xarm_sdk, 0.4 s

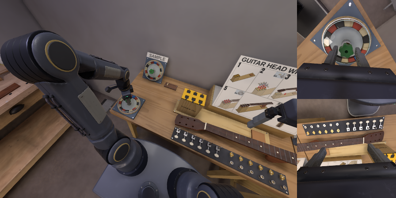R 297 -266 323, 0 0 -100, 0 100 0, 110. L 337 330 69, 0 0 -100, 71 71 0, 45. Base. Camera 36 32 649, 51 25 -82, 44 -90 0
right.set_servo_cartesian([297.1, -266.0, 323.5, -180.0, -0.1, -180.0])
right.set_gripper_position(850)
left.set_servo_cartesian([336.5, 330.2, 69.1, 180.0, 0.1, 135.0])
left.set_gripper_position(348)
base.move(0.0, 0.0, 0.0)

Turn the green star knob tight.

right.set_servo_cartesian([297.2, -265.9, 323.4, -180.0, -0.1, -180.0])
left.set_servo_cartesian([336.4, 329.4, 69.1, 180.3, 0.3, 188.6])
base.move(0.0, -0.2, 0.0)
